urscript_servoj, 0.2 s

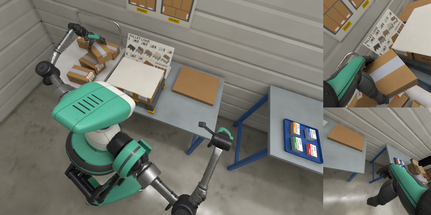R joints 132 98 -78 113 -90 94 -161, 414 -447 367, -1 0 -100, 100 -7 -1, 80, tips 15 -1 125, 21 94 126, 4 94 125, -13 95 122, -27 96 107. L joints 102 91 -71 75 101 -73 -26, 494 601 255, 0 0 -100, -99 16 0, 96, tips 15 14 121, 21 -113 119, 4 -112 123, -12 -112 119, -28 -105 102. Torso joints 163. Base. Camera -46 -368 1160, 45 26 -85, 64 -76 11
servoj([2.3075, 1.7058, -1.3629, 1.9738, -1.5675, 1.6456, -2.8152]) # right
rq_move(43) # right
set_thumb([0.015, -0.001, 0.125]) # right
set_index([0.021, 0.094, 0.126]) # right
set_middle([0.004, 0.094, 0.125]) # right
set_ring([-0.013, 0.095, 0.122]) # right
set_little([-0.027, 0.096, 0.107]) # right
servoj([1.7717, 1.5887, -1.2474, 1.3106, 1.7703, -1.2661, -0.4531]) # left
rq_move(0) # left
set_thumb([0.015, 0.014, 0.121]) # left
set_index([0.021, -0.113, 0.119]) # left
set_middle([0.004, -0.112, 0.123]) # left
set_ring([-0.012, -0.112, 0.119]) # left
set_little([-0.028, -0.105, 0.102]) # left
set_torso([0.163])
set_base([0.000, 0.000, 0.0000])

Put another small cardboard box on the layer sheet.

servoj([2.3076, 1.7085, -1.3631, 1.9741, -1.5666, 1.6446, -2.8170]) # right
set_index([0.021, 0.095, 0.126]) # right
set_ring([-0.012, 0.095, 0.122]) # right
servoj([1.7604, 1.5447, -1.2252, 1.3684, 1.8170, -1.2875, -0.5017]) # left
set_thumb([0.011, -0.005, 0.124]) # left
set_index([0.021, -0.101, 0.123]) # left
set_middle([0.005, -0.098, 0.126]) # left
set_ring([-0.012, -0.104, 0.121]) # left
set_little([-0.028, -0.106, 0.101]) # left
set_base([0.000, 0.000, 0.0003])
